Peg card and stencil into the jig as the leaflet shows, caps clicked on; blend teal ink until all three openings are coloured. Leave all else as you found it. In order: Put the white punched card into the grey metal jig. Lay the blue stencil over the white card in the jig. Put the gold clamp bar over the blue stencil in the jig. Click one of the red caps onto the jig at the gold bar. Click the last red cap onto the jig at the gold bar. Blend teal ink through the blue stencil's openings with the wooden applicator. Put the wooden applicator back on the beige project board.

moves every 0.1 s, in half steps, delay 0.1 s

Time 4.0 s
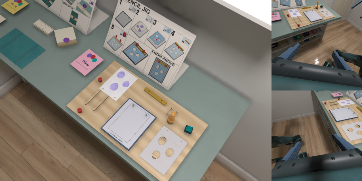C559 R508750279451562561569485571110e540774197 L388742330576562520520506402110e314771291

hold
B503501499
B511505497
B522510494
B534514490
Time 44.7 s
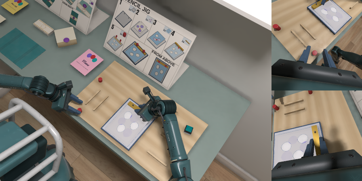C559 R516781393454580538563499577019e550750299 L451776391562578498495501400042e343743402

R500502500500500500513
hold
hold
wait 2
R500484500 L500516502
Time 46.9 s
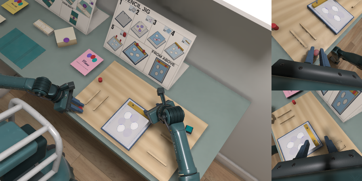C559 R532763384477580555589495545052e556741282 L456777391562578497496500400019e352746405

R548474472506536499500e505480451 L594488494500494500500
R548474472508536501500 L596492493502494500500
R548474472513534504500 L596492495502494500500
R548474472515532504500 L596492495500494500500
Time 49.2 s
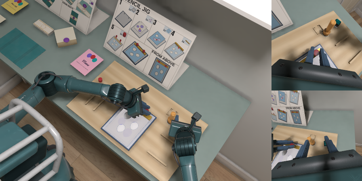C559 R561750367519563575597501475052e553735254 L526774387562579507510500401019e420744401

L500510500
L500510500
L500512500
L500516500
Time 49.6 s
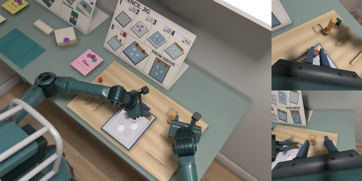C559 R561750367519563575597501475052e553735254 L526776387562578507510500401019e420746400

L500520500
L500524500
L500520500
L502522500
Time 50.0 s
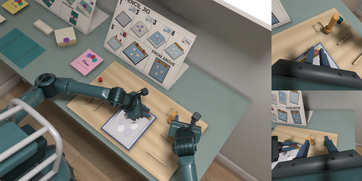C559 R561750367519563575597501475052e553735254 L526778387563578507510500401019e420747400

hold
hold
L502510500
L500500500
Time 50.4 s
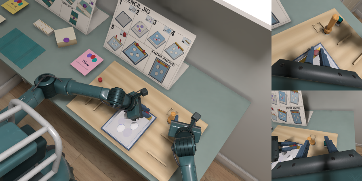C559 R561750367519563575597501475052e553735253 L526778387563578507510500401019e420747400

L500498500
hold
hold
hold
L500498500500500500517
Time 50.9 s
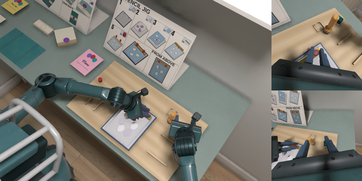C559 R561750367519563575597501475052e553735254 L526778387562578507510500401019e420747400

hold
L500498500
hold
hold
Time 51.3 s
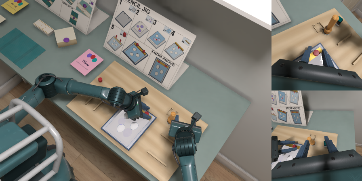C559 R561750367519563575597501475052e553735254 L526778387562578507510500401036e420746400

hold
L498482500
L491466507500498500506
L464470532500492500500
L438482556500486500500
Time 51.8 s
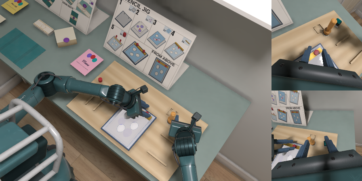C559 R561750367519563575597501475052e553735254 L523773390562578508513500401042e417744403

L422492571500482500500
L420500573500482500500e422498530
L418504573500482502500e419496527
L418504573498482502500
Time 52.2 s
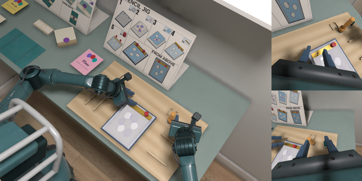C559 R561750367519563575597501475052e553735253 L505772405560578517526500404042e400744409

L418502573498482500500
L418502573500482500500
L416502574500482502500
L416502574500480502500
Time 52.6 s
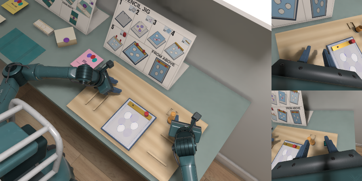C559 R561750367519563575597501475052e553735253 L487772421557578524539500408042e382744412

L418504573500480500500
L424506568500482500500
L450512544
L480518517500496500500
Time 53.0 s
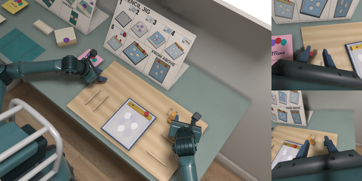C559 R561750367519563575597501475052e553735253 L471774434554578531550500413042e368745410

L497514505
hold
hold
hold
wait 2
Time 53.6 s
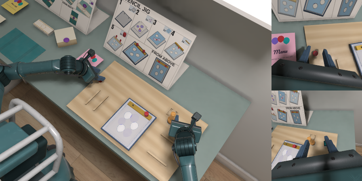C559 R561750367519563575597501475052e553735254 L471776435554578531551500414042e367745410

L500518500
L502534498
L500538500500500502500e500508498
L500530500
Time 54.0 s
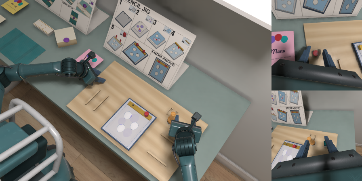C559 R561750367519563575597501475052e553735254 L471781435553578531551500414042e367747410

L500516500
hold
hold
L500500498500500500467
hold
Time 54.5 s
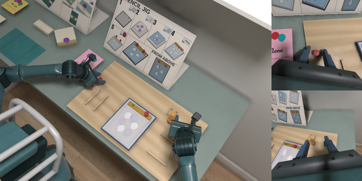C559 R561750367519563575597501475052e553735253 L471783435553578532551500414042e367748410

hold
hold
hold
hold
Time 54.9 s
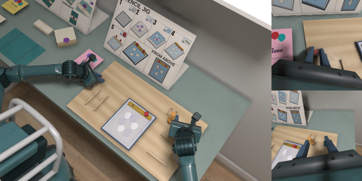C559 R561750367519563575597501475052e553735253 L471783435553578532551500414019e367748410

hold
hold
L500484500
L505468495500502500500
L525464476500506500500
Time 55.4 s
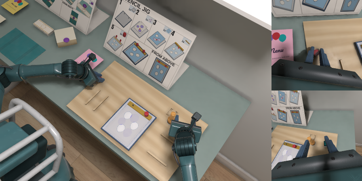C559 R561750367519563575597501475052e553735253 L471780434554578531550500414019e368746410

L548470456500512500500
L564478442500516500500
L569484437500518500500
L570490432500518500500
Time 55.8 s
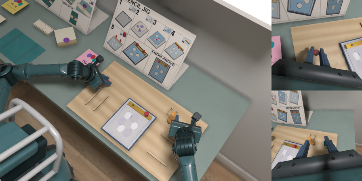C559 R561750367519563575597501475052e553735253 L484775423557579525540500409019e379745411

L570490432500518500500
L571490434500518500500e568490496
L570490432500518500500
L570490432502518500500
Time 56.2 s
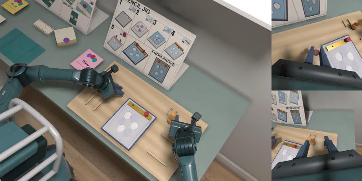C559 R561750367519563575597501475052e553735253 L499773408559579517528501404019e394744410

L565490437502518498500
L544498457500512498500
L519506481
L507508493500502500500
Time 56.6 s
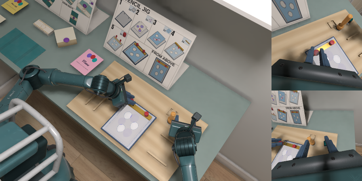C559 R561750367519563575597501475052e553735253 L509772399561578513519501402019e404744408

L504506497
L502504498
hold
hold
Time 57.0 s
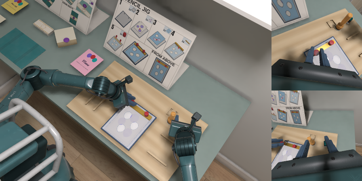C559 R561750367519563575597501475052e553735253 L510773398561578512518501402019e405744408

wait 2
L504504501498500500500
L509510503
L506512501
L502510502
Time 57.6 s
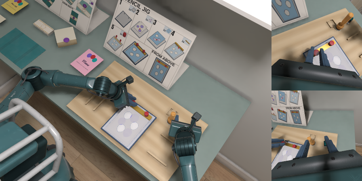C559 R561750367519563575597501475052e553735253 L511775399561579511518500402019e406745407

L500510502
L500512500
L500516500
L500518500
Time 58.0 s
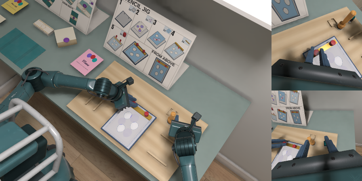C559 R561750367519563575597501475052e553735253 L511777399561579512518501402019e405746407

L502522500
L500522500
L500524500
L502524500
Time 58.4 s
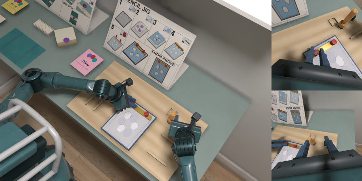C559 R561750367519563575597501475052e553735253 L511778399562578512518501402019e405747407

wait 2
L502510500
L500500500
L500498500
hold
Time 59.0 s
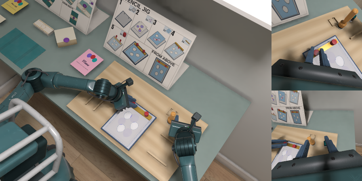C559 R561750367519563575597501475052e553735253 L511778399561578512518500402019e405747407

hold
L500496500
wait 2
L500496500500500500517
hold
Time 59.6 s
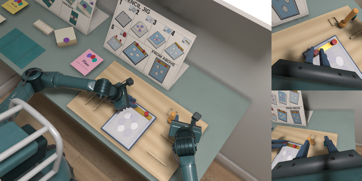C559 R561750367519563575597501475052e553735253 L511778399561579512518500402019e405747407

hold
hold
hold
hold
R482524515 L500486500
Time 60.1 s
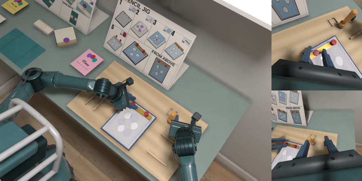C559 R561750367519563575597501475052e553735253 L511778399561579512518500402036e405747407

R462548530 L496470501
R455556537 L474458502499504496500
R459552533 L450452506500508490500
R473532520 L434452506500512488500
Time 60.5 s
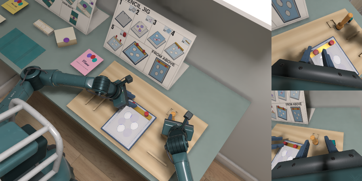C559 R554760373519563575597501475052e555739260 L507771399563577510516500401036e399744409

R489512508 L430458507500512488500
L440466505500510488500
L456476503501508492500
L476490502501504496500
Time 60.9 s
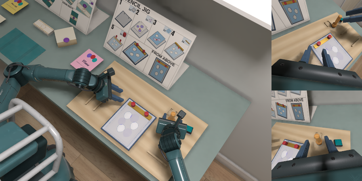C559 R551763375519563575597501474052e555740261 L493762400570571506509499400036e383744411

hold
hold
hold
R503510506 L484490502500502498500
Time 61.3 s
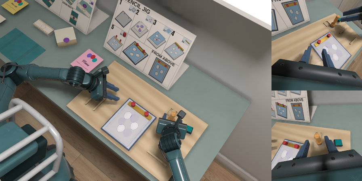C559 R551763375519563575597501475052e555740261 L492761400571570505508500400036e382744411

R506520515 L464480504499506494500
R507530521500502498500 L444472505500510490500
R508534525 L434470506502512486500e414494491
R506532523 L454486503
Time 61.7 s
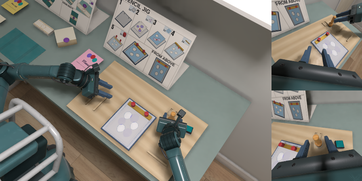C559 R553769379521563575596500474052e555743265 L481756401576565501501500400036e368743411

R505528519 L482506501
R506524513 L498512500
R504516510
R501508506
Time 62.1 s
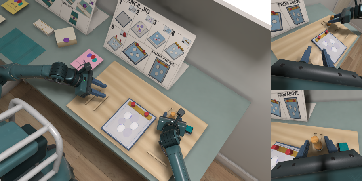C559 R554774383521563575596500474052e555745268 L478757401577564501500500400036e365744410

hold
hold
R500498500500500498460
R500498500500500498460
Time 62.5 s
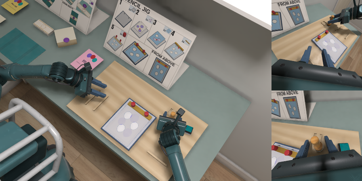C559 R554774383521563575596499473050e555746269 L478757402577564501500500400036e365744410

R500500500500500500460
R500500500500500500468
hold
hold
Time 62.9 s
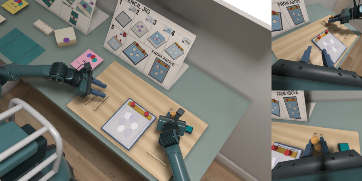C559 R554774383521563575596499474020e555746269 L478757402577564501500500400036e365744410

hold
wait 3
R500492500
R500482500
R502472500
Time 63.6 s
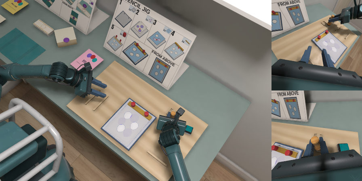C559 R554772383521563575596499474020e555745269 L478757402577564501500500400036e365744410

R508466497
R536470482500508500500e502480484
R564478466500518500500e499478470
R578484456500522500500e496482462
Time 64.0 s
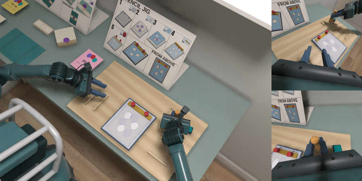C559 R561766379526563573595499467020e555741265 L478757402577564501500500400036e365744410

R576490456500522500500e496482460 L500500500
R554502469500516500500e496492476
R526512486
R509522495
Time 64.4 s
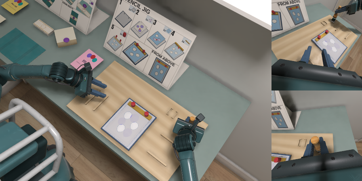C559 R573766372534563570590499457020e554740260 L478757402577564501500500400036e365744410

R502526498
R500516500
hold
R500508500
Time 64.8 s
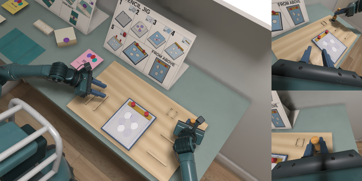C559 R573768372534562570590499457020e554740259 L478757401577564501500500400036e365744410

hold
hold
hold
hold
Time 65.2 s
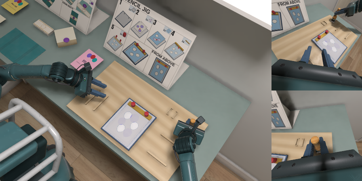C559 R573768372534562570590499457020e554740259 L478757401577564501500500400036e365744410

R500496500
R500482500
R500468502
R490464504
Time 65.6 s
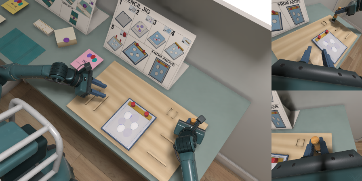C559 R573765372534563570590499457020e554740259 L478757402577564501500500400036e365744410

R457472513500490500500
R422486522500478500500
R407494525500474500500
R401498525500472500500
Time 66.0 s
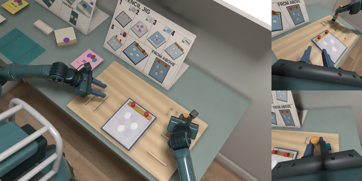C559 R559761376525563573595499469020e555740263 L478757402577564501500500400036e365744410

R401500527500472500500e505502530
R401500527500472500500
R401498525500472500500
R400500524500472500500
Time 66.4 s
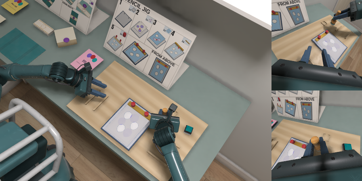C559 R537761382509563577599498489020e556741270 L478757402577564501500500400036e365744410

R400500524500472500500
R401502525500472500500
R403506525500472500500
R410512522500472502500
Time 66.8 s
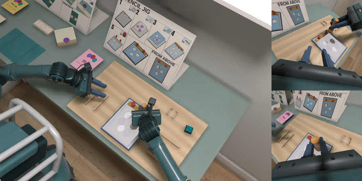C559 R516762387493563577599498510020e555745282 L478757402577564501501500400036e365744410

R437524514500480502500e495510531
R467534507
R486530502500498500500
R498526500
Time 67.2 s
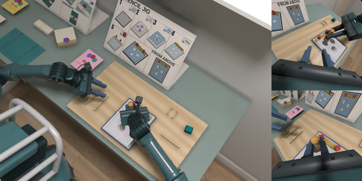C559 R506768390486563576598499519020e554748286 L478757402577564501500500400036e365744410

R502522500
R502522500
R500514500
hold
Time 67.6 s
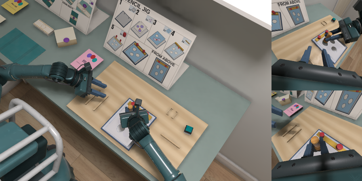C559 R507771390486563576598498519020e554749286 L478757401577564501500500400036e365744410

hold
R491504518
R482504527
R470504503
